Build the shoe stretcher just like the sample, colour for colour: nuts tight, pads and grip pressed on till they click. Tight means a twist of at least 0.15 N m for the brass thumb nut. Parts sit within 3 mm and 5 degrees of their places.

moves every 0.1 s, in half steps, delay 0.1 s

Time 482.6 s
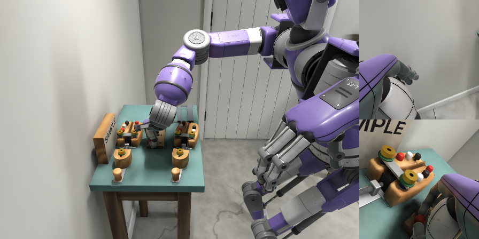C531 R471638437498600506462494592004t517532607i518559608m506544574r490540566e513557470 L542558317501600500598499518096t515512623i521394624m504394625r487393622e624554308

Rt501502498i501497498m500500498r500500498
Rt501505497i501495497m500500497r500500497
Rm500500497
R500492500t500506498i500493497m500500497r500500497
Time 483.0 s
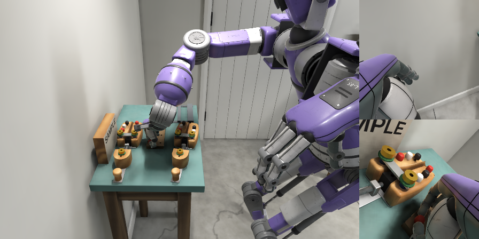C531 R471638437498600506462494592003t518533606i519559608m507544572r490540564e513557470 L542558317501600500598499518096t515512623i521394624m504394625r487393622e624554308

R502478499i501493497m500500497r500500497
R513466505500510500500m500500497
R530464515500522500500m500500497r500501497e499472513
R553468528500540500500
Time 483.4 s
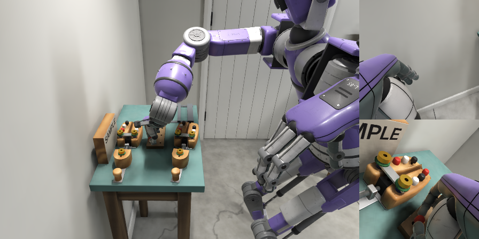C531 R474633438498600506467494594003t518533606i519558608m507544568r490540560e512553472 L542558317501600500598499518096t515512623i521394624m504394625r487393622e624554308

R575472538499556498500m500500497r500501497
R588474545499564498500
R592474548499568498500e502488551
R592476548501570497500m500501498r500501499e505474548
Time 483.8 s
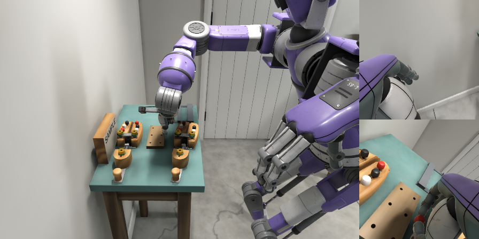C531 R489627446499600505506495600003t518533606i519558608m507544565r490542557e513550481 L542558317501600500598499518096t515512623i521394624m504394625r487393622e625554308

R592476548501568497500e508460551
R586486544501564497500e509468548
R577502539503558497500
R549518525503538497500
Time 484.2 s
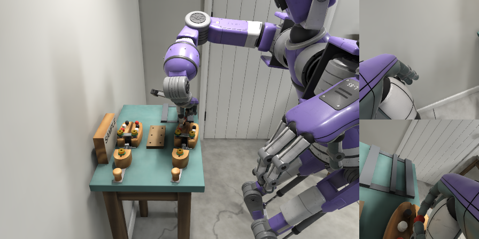C531 R508623455502600505551495586003t518533606i519558608m507545563r490543556e515544492 L542558317501600500598499518096t515512623i521394624m504394625r487393622e624554308

R524532511501516497500
R505526502499504498500
R500512500
R500502500
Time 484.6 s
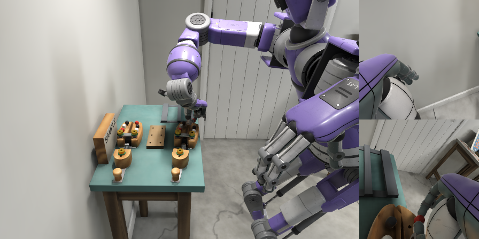C531 R513628457503600505561494579003t518533606i519558608m507545563r490543556e515548494 L542558317501600500598499518096t515512623i521394624m504394625r487393622e624554308

hold
hold
R498502501
R498508501
R498510501
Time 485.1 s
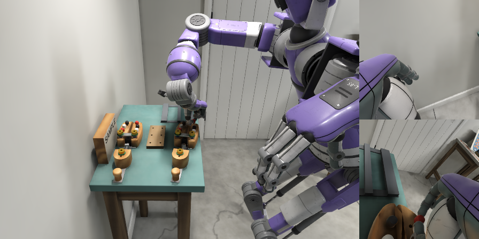C531 R513629458504600505561494579003t518533606i519558608m507545563r490543556e515548494 L542558317501600500598499518096t515512623i521394624m504394625r487393622e624554308

R500510500
R500508500
hold
hold
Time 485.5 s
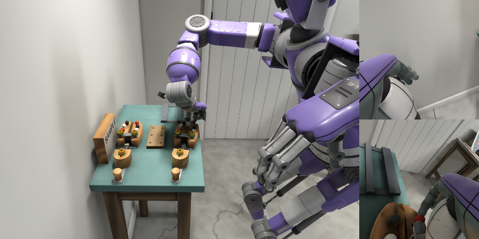C531 R513630458504600505561494579003t517533606i519559608m507545563r490543556e515549494 L542558317501600500598499518096t515512623i521394624m504394625r487393622e624554308

hold
Rt502510495i502489493m500500501
Rt502517491i503483489r500500501
Rt503520488i504480486r500501500
R500504500t503521488i504479486m500500499
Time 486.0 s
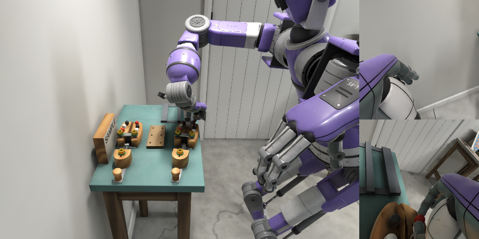C531 R513630458504600505561494579003t518534606i519559608m507545564r490543557e515549494 L542558317501600500598499518096t515512623i521394624m504394625r487393622e624554308

R500506500
R499508498r500500499
R499512498
R500514500
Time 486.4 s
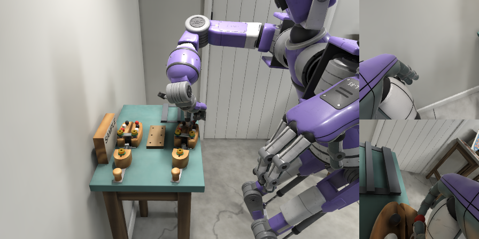C531 R513631458504600505561494579003t518534606i519559608m507545563r490543556e515549493 L542558317501600500598499518096t515512623i521394624m504394625r487393622e624554308

R500518500
R500520500
hold
R500510500
